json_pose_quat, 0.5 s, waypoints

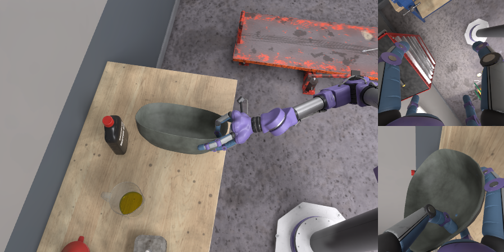R 640 -410 1032, 94 -11 -33, -19 63 -76, 23, tips 0 33 127, 115 4 176, -2 76 188, -111 2 176. L 433 662 1404, 0 0 -100, 0 -100 0, 195, tips 0 110 179, 110 0 179, 0 -110 179, -110 0 179. Camera 707 98 2187, 0 -42 -91, -99 10 -5
{"right": {"position": [0.640, -0.410, 1.032], "rotation": [0.502, -0.319, 0.749, -0.291], "gripper": 0.023, "thumb": [0.000, 0.033, 0.127], "index": [0.115, 0.004, 0.176], "middle": [-0.002, 0.076, 0.188], "ring": [-0.111, 0.002, 0.176]}, "left": {"position": [0.433, 0.662, 1.404], "rotation": [0.000, -1.000, 0.000, 0.000], "gripper": 0.195, "thumb": [0.000, 0.110, 0.179], "index": [0.110, 0.000, 0.179], "middle": [0.000, -0.110, 0.179], "ring": [-0.110, 0.000, 0.179]}}

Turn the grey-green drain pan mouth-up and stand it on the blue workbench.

{"right": {"position": [0.643, -0.418, 1.004], "rotation": [0.383, -0.452, 0.679, -0.433], "gripper": 0.009, "thumb": [0.000, 0.038, 0.115], "index": [0.091, 0.000, 0.183], "middle": [-0.002, 0.066, 0.188], "ring": [-0.094, -0.001, 0.182]}, "left": {"position": [0.432, 0.662, 1.404]}}
